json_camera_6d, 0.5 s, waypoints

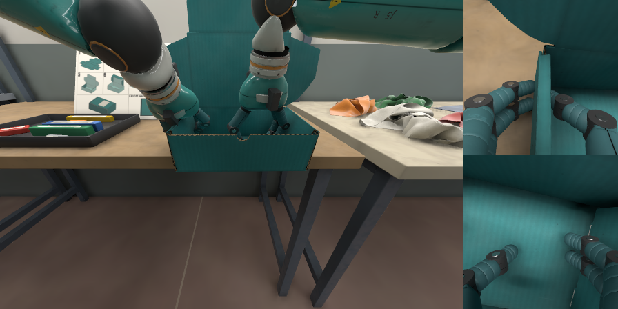R 55 -32 360, -2 71 71, 96 -18 21, 54, tips 0 -35 145, 12 35 147, -12 36 146. L -101 -62 390, 6 28 96, 100 -7 -4, 7, tips 0 11 143, 12 -13 145, -12 -14 145. Base. Head 0 28. Camera 964, 0 -88 -47
{"right": {"position": [0.055, -0.032, 0.360], "rotation": [-0.271, -0.684, 0.677, 0.962, -0.175, 0.209], "gripper": 0.054, "thumb": [0.000, -0.035, 0.145], "index": [0.012, 0.035, 0.147], "middle": [-0.012, 0.036, 0.146]}, "left": {"position": [-0.101, -0.062, 0.390], "rotation": [-0.053, -0.957, 0.286, 0.997, -0.067, -0.039], "gripper": 0.007, "thumb": [0.000, 0.011, 0.143], "index": [0.012, -0.013, 0.145], "middle": [-0.012, -0.014, 0.145]}, "base": [0.000, 0.000, 0.000], "head": [0.000, 0.490]}

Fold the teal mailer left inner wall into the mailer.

{"right": {"position": [0.056, -0.019, 0.365], "rotation": [-0.282, -0.672, 0.685, 0.960, -0.193, 0.206], "gripper": 0.065, "thumb": [0.000, -0.047, 0.147], "index": [0.012, 0.035, 0.147], "middle": [-0.012, 0.036, 0.147]}, "left": {"position": [-0.101, -0.067, 0.388], "rotation": [-0.110, -0.952, 0.284, 0.987, -0.138, -0.081], "gripper": 0.000, "thumb": [0.000, -0.011, 0.130], "index": [0.012, 0.005, 0.138], "middle": [-0.012, 0.007, 0.135]}, "base": [0.000, 0.000, 0.000], "head": [-0.001, 0.490]}
